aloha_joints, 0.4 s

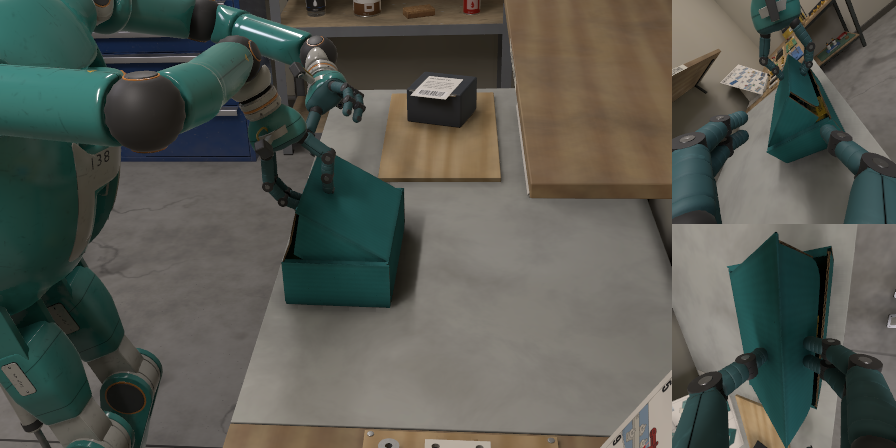R joints 98 45 -80 113 65 -83 -88, 485 -47 939, 42 -1 -91, -91 0 -42, 38, tips 0 -26 145, 12 29 146, -12 29 146. L joints 40 66 -35 98 142 -44 -37, 491 151 954, 23 -94 -25, -71 1 -70, 79, tips 0 49 145, 12 -47 147, -12 -48 146. Torso joints 466. Base. Camera 729 -1319 1602, -14 86 -49, 99 13 -6
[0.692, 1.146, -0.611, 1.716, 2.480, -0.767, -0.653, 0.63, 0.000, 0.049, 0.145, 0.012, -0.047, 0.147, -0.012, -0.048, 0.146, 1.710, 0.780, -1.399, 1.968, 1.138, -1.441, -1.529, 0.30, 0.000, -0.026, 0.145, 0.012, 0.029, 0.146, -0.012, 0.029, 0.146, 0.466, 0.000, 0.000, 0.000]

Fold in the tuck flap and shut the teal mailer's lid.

[0.695, 1.145, -0.612, 1.715, 2.479, -0.767, -0.652, 0.63, 0.000, 0.049, 0.145, 0.012, -0.048, 0.147, -0.012, -0.048, 0.146, 1.681, 0.772, -1.445, 2.039, 0.995, -1.447, -1.434, 0.19, 0.000, -0.024, 0.144, 0.012, 0.026, 0.146, -0.012, 0.025, 0.146, 0.466, 0.000, 0.000, 0.000]
